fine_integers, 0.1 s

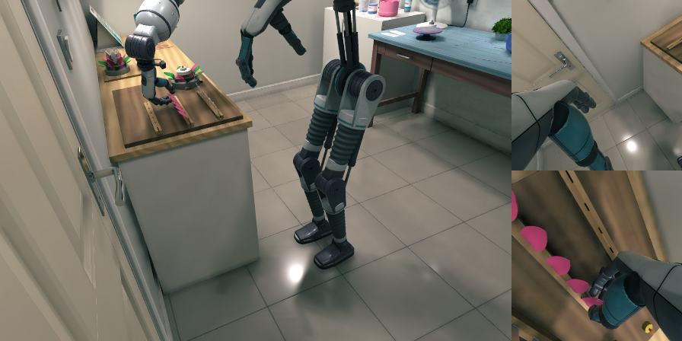R 581 -343 873, -66 -45 -60, 68 -2 -73, 15, tips 21 40 153, 33 76 154, 9 76 154. L 419 350 1148, -30 0 -96, -96 0 30, 119, tips 22 14 152, 30 -130 154, 6 -130 154. Base. Camera 780 1089 1398, -30 -77 -56, -91 41 -7
58090,-34308,87267,-16656,-20105,12498,1514,2099,4032,15288,3340,7565,15400,927,7607,15411,41853,35048,114780,20564,-20613,-3077,11900,2154,1362,15192,2991,-12963,15359,581,-13014,15447,0,0,0

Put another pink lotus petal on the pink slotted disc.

58101,-34296,87259,-16653,-20105,12498,815,2099,4431,15288,3340,7265,15400,927,7209,15411,41858,35042,114775,20563,-20613,-3080,11900,2154,1362,15192,2991,-12959,15360,581,-13011,15448,4,-11,1
